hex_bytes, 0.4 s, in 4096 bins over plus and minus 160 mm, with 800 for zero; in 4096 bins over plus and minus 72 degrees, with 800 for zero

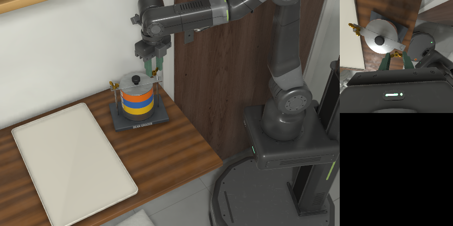R -56 936 1080, 0 100 -1, 72 0 69, 34. Base. Camera 1140, 0 73 69, 100 1 0

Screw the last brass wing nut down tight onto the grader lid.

83A8BD8178007FF7A4FFF800800800
